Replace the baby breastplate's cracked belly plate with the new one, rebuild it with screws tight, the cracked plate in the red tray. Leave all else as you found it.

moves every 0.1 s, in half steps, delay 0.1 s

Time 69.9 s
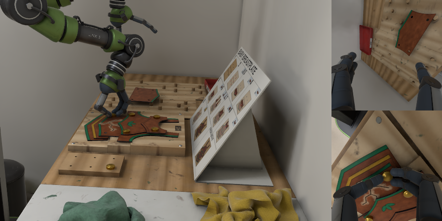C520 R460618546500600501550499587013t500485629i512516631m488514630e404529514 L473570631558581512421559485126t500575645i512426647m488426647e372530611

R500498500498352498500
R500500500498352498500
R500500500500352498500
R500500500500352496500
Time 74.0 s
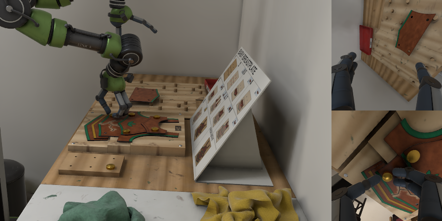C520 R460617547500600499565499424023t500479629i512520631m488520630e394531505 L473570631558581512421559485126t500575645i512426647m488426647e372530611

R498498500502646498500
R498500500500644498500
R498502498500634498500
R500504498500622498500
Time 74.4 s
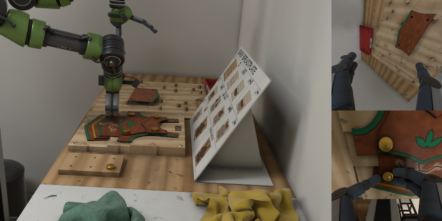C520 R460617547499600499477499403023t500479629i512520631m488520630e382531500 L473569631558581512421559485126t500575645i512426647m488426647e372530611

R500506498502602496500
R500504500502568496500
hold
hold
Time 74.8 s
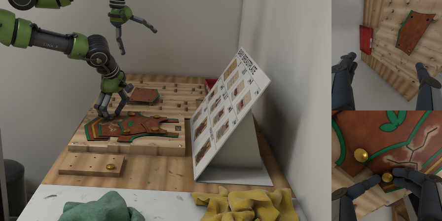C520 R460618547500600500437500422023t500479629i512520631m488520630e378530497 L473570631558581512421559485126t500575645i512426647m488426647e372530611

hold
hold
R496500500t500501500i500498500m500499500
R496502500t500504500i500495500m500495500
R496502500500498500500
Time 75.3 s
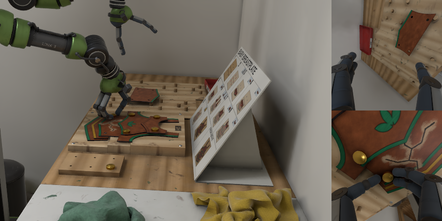C520 R460618547500600500436500424021t500481629i512518631m488518630e378530497 L473570631558581512421559485126t500575645i512426647m488426647e372530611

R498500500500496500500t500502499i500498499m500498499
R498500500500494500500t500507496i500494497m500495497
R498500500500490500500t500512493i500491495m500491496
R498500500500474500500t500512493i500490495m500491496
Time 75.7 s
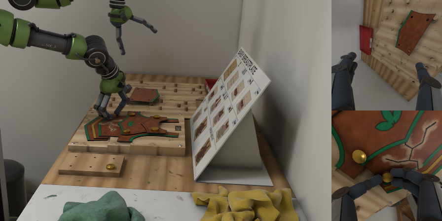C520 R460619547500600500438500422013t500485627i512515630m488515629e378530497 L473570631558581512421559485126t500575645i512426647m488426647e372530611

R498498500500454500500t500511494i500491496
R498498500500420500500t500509496m500493497
R498498500500388500500t500507497i500493497m500494497
R498496500500366500500m500495498
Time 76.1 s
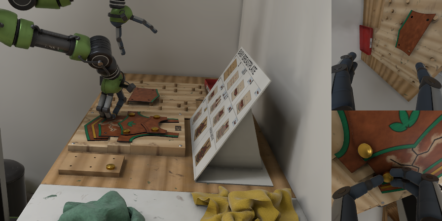C520 R460619547500600499472499404012t500485627i512514630m488514629e381531500 L473570631558581512421559485126t500575645i512426647m488426647e372530611

R498496500502356500500t500506498i500494498
R498498500502354500500t500505498i500495498m500496498
R498498500502354502500
R498498500500354502500t500504498i500496498m500497498
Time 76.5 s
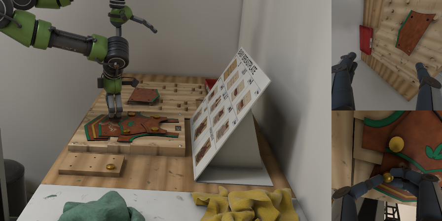C520 R460618547501600500560500420012t500485628i512515630m488514629e393531504 L473570631558581512421559485126t500575645i512426647m488426647e372530611

R498498500498354502500t500503499m500498499
R498498498498354500500
R500498498498354500500
R500498498498356500500
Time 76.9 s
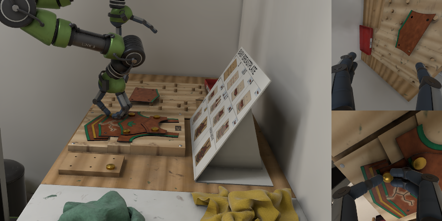C520 R460618547501600501598499481013t500484628i512515630m488514629e404530510 L473570631558581512421559485126t500575645i512426647m488426647e372530611

R500498498498356500500
R500498498498354500500
R500498500498354500500
R500498500498354500500
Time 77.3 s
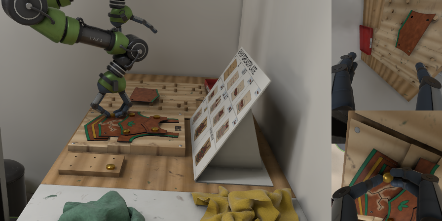C520 R460618546500600501580499560013t500484628i512515630m488514630e406529514 L473570631558581512421559485126t500575645i512426647m488426647e372530611

R502498500498354498500
R502498500498352498500
R502498500500352496500
R502498500500352496500i500497499
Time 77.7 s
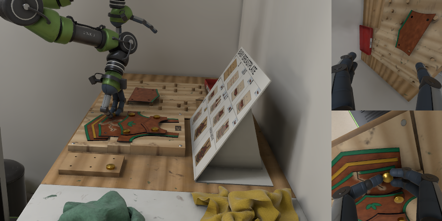C520 R460618546499600501510499600013t500484629i512514630m488514630e401530512 L473570631558581512421559485126t500575645i512426647m488426647e372530611

R500500500500352496500
R500500502500352496500
R500498502500352496500
R502498502500352496500
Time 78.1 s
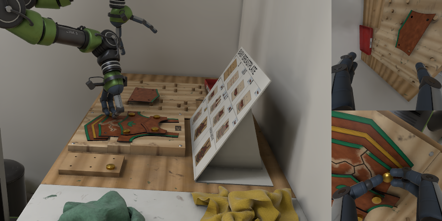C520 R460618546498600500433499574013t500484629i512515630m488514630e391531504 L473570631558581512421559485126t500575645i512426647m488426647e372530611

R500498502502354496500
R500498502502364496500
R498500502502374498500
R498498502502400496500
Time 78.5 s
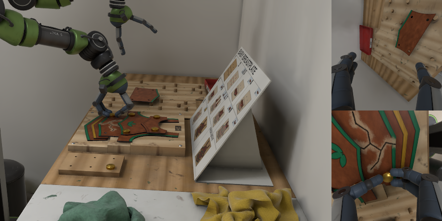C520 R460618547498600499400498504013t500484629i512515630m488514630e382531497 L473570631558581512421559485126t500575645i512426647m488426647e372530611

R500496502504436496500
R500494500
R500490500t500503499m500498499
R498486500
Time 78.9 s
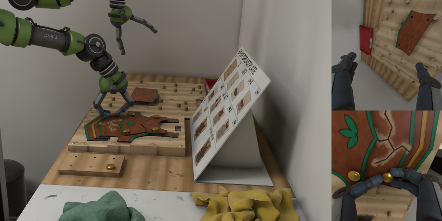C520 R460618547499600500403499476013t500484629i512515630m488514630e379530495 L473570631558581512421559485126t500575645i512426647m488426647e372530611

R498486500
R498488500
R500490500
R500492500
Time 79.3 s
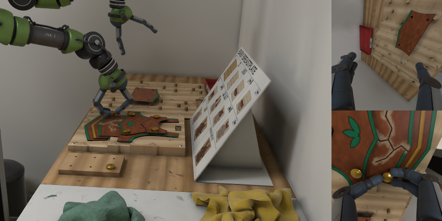C520 R460616547500600500403500476013t500484629i512515630m488514630e378530495 L473570631558581512421559485126t500575645i512426647m488426647e372530611

Ri500498499
hold
hold
R498496500
R498494500
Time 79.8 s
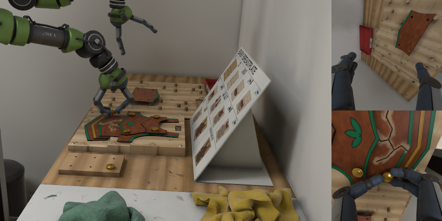C520 R460615547500600500403500476013t500484629i512515630m488514630e378530495 L473570631558581512421559485126t500575645i512426647m488426647e372530611

R498488500
R498484500
R498480496
R499480488500504500500
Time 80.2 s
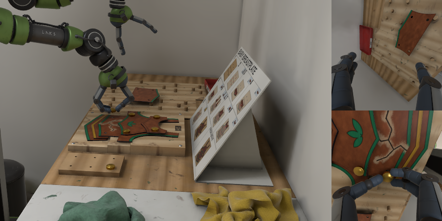C520 R460613547500600500403500476013t500484629i512515630m488514630e377530494 L473570631558581512421559485126t500575645i512426647m488426647e372530611

R502482466498512500500
R507486444498520500500
R511492415500530500500
R514494397500538498500
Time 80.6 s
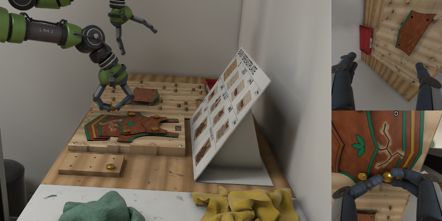C520 R462611537499600500401499488013t500484629i512515630m488514630e374529494 L473570631558581512421559485126t500575645i512426647m488426647e372530611

R517496383500542498500
R517498377498544498500
R517500375498544500500
R517500375498544500500
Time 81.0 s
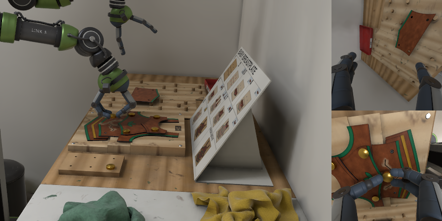C520 R465610519500600501401500510013t500484629i512515630m488514630e368528497 L473569631558581512421559485126t500575645i512426647m488426647e372530611

R517500375498544500500
R517500375498544500500
R517500375498544500500
R517502379498544500500
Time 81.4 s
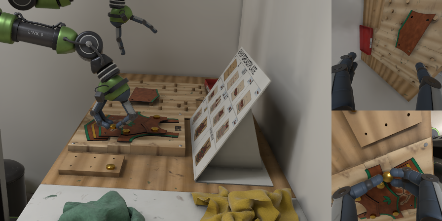C520 R467611499500600501406499535013t500484629i512515630m488514630e369529503 L473570631558581512421559485126t500575645i512426647m488426647e372530611

R516504391498538500500
R513508407498532500500
R508514435498522500500
R506518462498514498500
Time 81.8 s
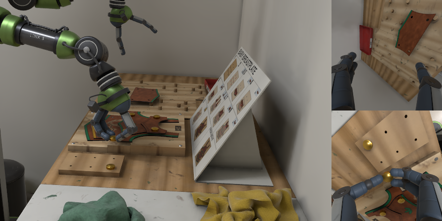C520 R470612482499600501415499553013t500484629i512515630m488514630e374530506 L473570631558581512421559485126t500575645i512426647m488426647e372530611

R501520482
R500518494
R498514498
R498510500498500500500
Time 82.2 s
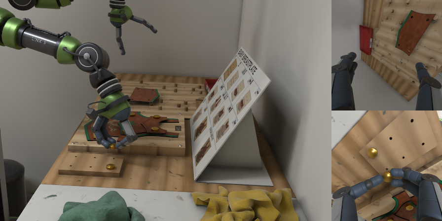C520 R470615480500600500416500555013t500484629i512515630m488514630e376530506 L473570631558581512421559485126t500575645i512426647m488426647e372530611

hold
hold
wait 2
R498502498
R498506498
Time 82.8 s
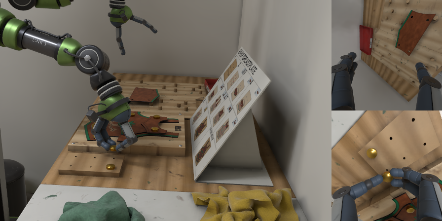C520 R470616480500600500416500555013t500484629i512515630m488514630e376530506 L473570631558581512421559485126t500575645i512426647m488426647e372530611

R498510496
R500512498
R498514498
R498512498
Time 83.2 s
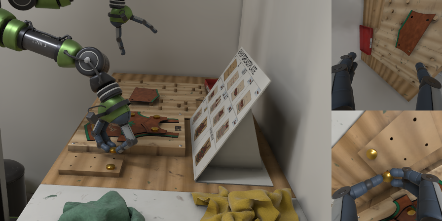C520 R470618480500600500416500555013t500484629i512515630m488514630e377530506 L473570631558581512421559485126t500575645i512426647m488426647e372530611

R498512498
R500510500
R498510500
R498506500
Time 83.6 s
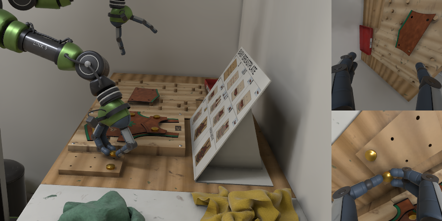C520 R470620480500600500416500555013t500484629i512515630m488514630e378530506 L473570631558581512421559485126t500575645i512426647m488426647e372530611

R498506500
R498504500
R498506500
hold
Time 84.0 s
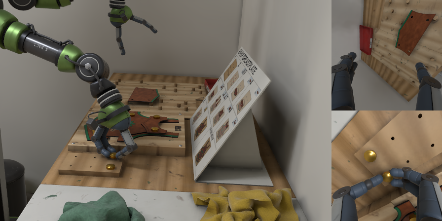C520 R470621480500600500416500555013t500484629i512515630m488514630e378530506 L473570631558581512421559485126t500575645i512426647m488426647e372530611

hold
R498500500
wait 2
Rt500502499i500499500m500499500
Rt500501500i500499500m500499500
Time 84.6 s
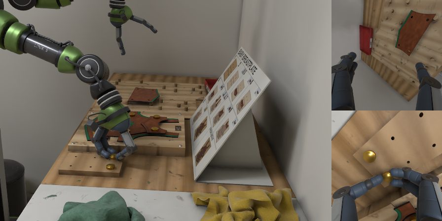C520 R470622480500600500416500555013t500484629i512515631m488514630e379530506 L473570631558581512421559485126t500575645i512426647m488426647e372530611

Rt500498500i500502500m500502500
Rt500497500i500503500m500503500
Rt500496500i500504500m500504500
hold
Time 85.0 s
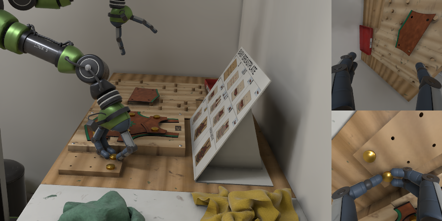C520 R470622480500600500416500555018t500482629i512517631m488516630e379530506 L473570631558581512421559485126t500575645i512426647m488426647e372530611

Rm500502500
Rm500502500
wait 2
R498488500502528500500
R498478500502560500500
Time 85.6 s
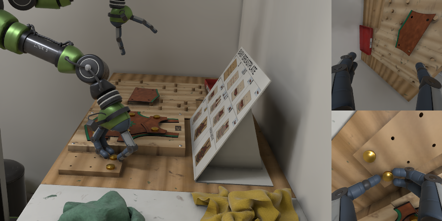C520 R470622480500600500417500555023t500479629i512519631m488520630e379530506 L473570631558581512421559485126t500575645i512426647m488426647e372530611

R500462500500598500500
R500456500500620500500
R502450502498632500500
R502454506498638500500
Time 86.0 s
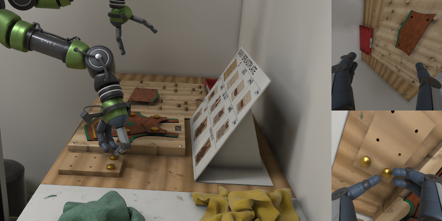C520 R470616480500600501457499590023t500479629i512519631m488520630e383531504 L473569631558581512421559485126t500575645i512426647m488426647e372530611

R503464518500640500500
R504478530500640500500
R504488542500638502500
R503496546502638502500
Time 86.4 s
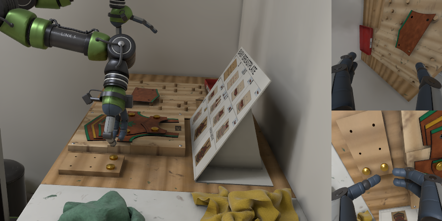C520 R471611483502600500535499594023t500479629i512519631m488520630e395531503 L473570631558581512421559485126t500575645i512426647m488426647e372530611

R503498550506638496500
R503498550507640488500
R501498552509640481500
R503498550511640483500
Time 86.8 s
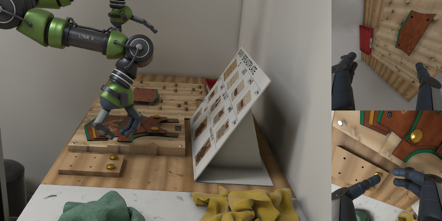C520 R472611491507600499591494541023t500479629i512519631m488520630e401530503 L473570631558581512421559485126t500575645i512426647m488426647e372530611

R503498550512638493500
R505498552512638507500
R507498552513640515500
R509500552513640519500
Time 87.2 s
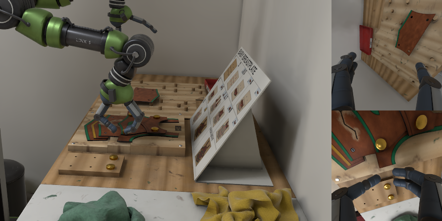C520 R473610499509600497593491463023t500479629i512519631m488520630e402530502 L473569631558581512421559485126t500575645i512426647m488426647e372530611

R509500552511640513500
R505500552508640506500
R503500550504640502500
R503502544504640498500
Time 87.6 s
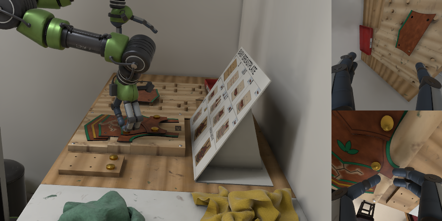C520 R475611507499600498538498408023t500479629i512519631m488520630e397531502 L474570631558581512421559485126t500575645i512426647m488426647e372530611

R502508532502640498500
R501514518502640496500
R500520508502640496500
R500522502502636496500
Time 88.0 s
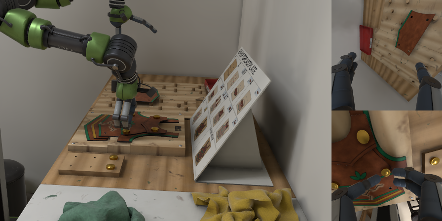C520 R475613512498600499451498413023t500479629i512519631m488520630e385531504 L473569631558581512421559485126t500575645i512426647m488426647e372530611

R500520500502620496500
R500514500500596496500
R500508502500560496500
hold
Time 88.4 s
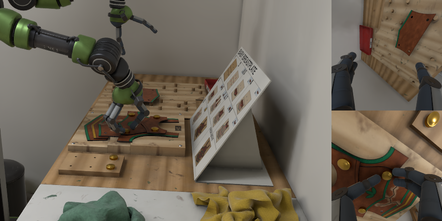C520 R475616512498600500412499452023t500479629i512519631m488520630e379530503 L473570631558581512421559485126t500575645i512426647m488426647e372530611

hold
R498500500500502498500
hold
R498498500
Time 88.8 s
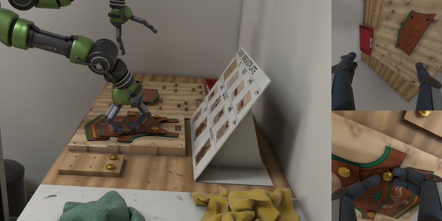C520 R475616513500600500409500459023t500479629i512519631m488520630e378530503 L473570631558581512421559485126t500575645i512426647m488426647e372530611

R498498500t500505500i500494499m500496500
R498500498500498500500
R498502498500496500500t500505500m500496500
R498502498500492500500t500505500i500500501m500496500
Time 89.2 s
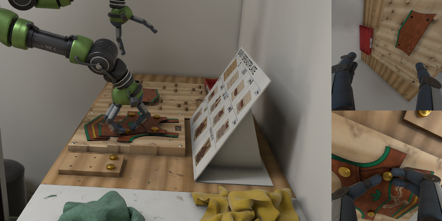C520 R475616512500600500409500458015t500484629i512515630m488516630e378530503 L473570631558581512421559485126t500575645i512426647m488426647e372530611

R498500500500482500500t500500501i500501500m500496500
R498500500500466500500t500501500i500499500m500499500
R498500500500438500500t500505497i500496498m500497498
R498500500500404500500t500509494i500493497m500495497
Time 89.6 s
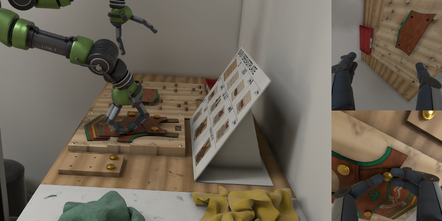C520 R475616512499600500415500447013t500485630i512515631m488515631e380531504 L473570631558581512421559485126t500575645i512426647m488426647e372530611

R498498500500376500500t500510494i500493497m500494497
R498498500502360498500t500506497i500494498m500496498
R498500500502354500500
R498500500502354500500i500494497m500495498
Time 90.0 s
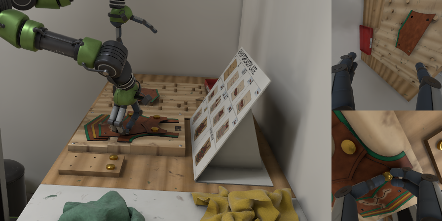C520 R475616513500600499468499405010t500488627i512515631m488515630e390531503 L473570631558581512421559485126t500575645i512426647m488426647e372530611

R498500500500354502500i500493496
R498500500500354502500t500505498m500495497
R498500498500354502500t500506497m500494497
R496500498500354502500i500492496
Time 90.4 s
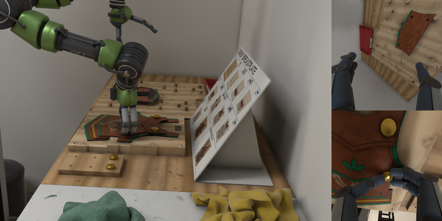C520 R475616512501600500549499413010t500488627i512515631m488515630e404530503 L473570631558581512421559485126t500575645i512426647m488426647e372530611

R498498498500354500500
R498498498498354498500
R498498498498354498500
R498498498496354500500
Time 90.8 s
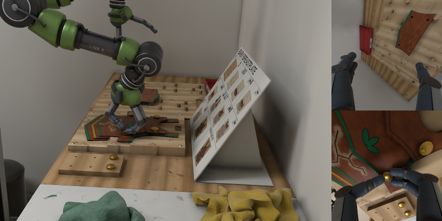C520 R475616512502600501598499478010t500488627i512515631m488515630e410529505 L473570631558581512421559485126t500575645i512426647m488426647e372530611

R500498498496354502500
R500500498496354502500
R500500498498354502500
R500498498498354500500
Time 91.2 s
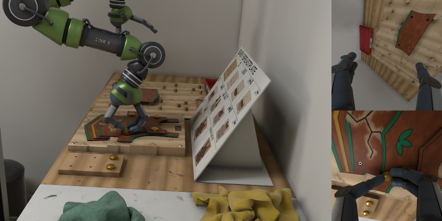C520 R475616512500600501576499565010t500488627i512515631m488515630e409529507 L473570631558581512421559485126t500575645i512426647m488426647e372530611

R500498498498354498500
R500498498498352498500
R500498500498352498500
R500500500498352498500
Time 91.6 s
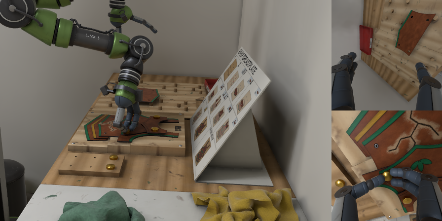C520 R475616512499600501502499600010t500488627i512515631m488515630e398531506 L473570631558581512421559485126t500575645i512426647m488426647e372530611

R500500500500354496500
R500498500500354496500
R500498500500358496500
R498500502500368498500
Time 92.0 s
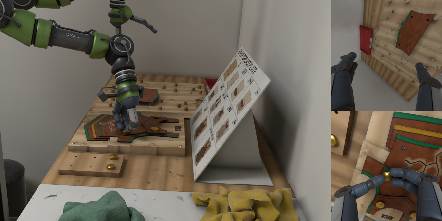C520 R475616512498600500427499569010t500488627i512515631m488515631e385531502 L473570631558581512421559485126t500575645i512426647m488426647e372530611

R498500502502382498500
R498500500502418496500
hold
R498500500500484496500
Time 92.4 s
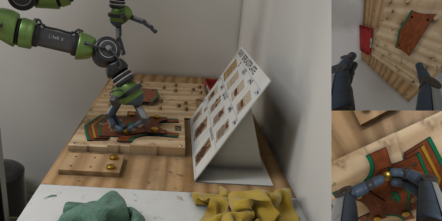C520 R475616512499600500403499524010t500488627i512514631m488514631e378530501 L473570631558581512421559485126t500575645i512426647m488426647e372530611

hold
Ri500493496m500495497
hold
Rt500504498i500496497m500497498
R498498500t500501500i500499500m500499500
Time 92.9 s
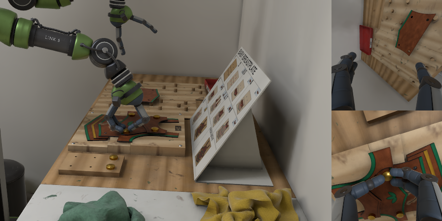C520 R475616512500600499402500520010t500488627i512514631m488514631e378530501 L473570631558581512421559485126t500575645i512426647m488426647e372530611

R498496500502510500500t500499500i500501500m500501500
R498494500502528500500t500497500i500503500m500503500
R498494500500558500500t500495500i500505500m500505500
R500494498500592500500t500495501i500505500m500505500
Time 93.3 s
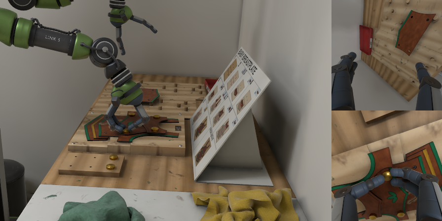C520 R475615512500600500406499533015t500485627i512517631m488517631e379530501 L473570631558581512421559485126t500575645i512426647m488426647e372530611

R500496498500620500500t500495501
R502496498500636498500t500496502
R502496498498642498500
R500498500498646500500i500500499
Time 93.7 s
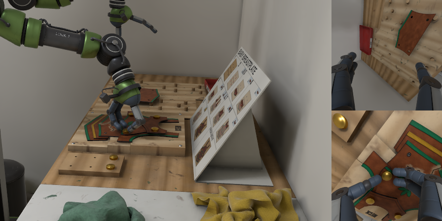C520 R475615512500600501442499582023t500480629i512520631m488520631e388531503 L473569631558581512421559485126t500575645i512426647m488426647e372530611

R498498500498646502500
R496498500500646502500
R496498500500646502500
R496498500500646502500
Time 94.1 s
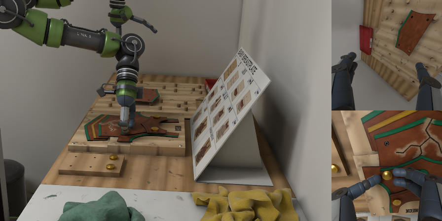C520 R475615512501600501522499597023t500479629i512520630m488520631e401530507 L473570631558581512421559485126t500575645i512426647m488426647e372530611

R498498500500646500500
R498498500504646498500
R498498500504646496500
R496498500502646500500
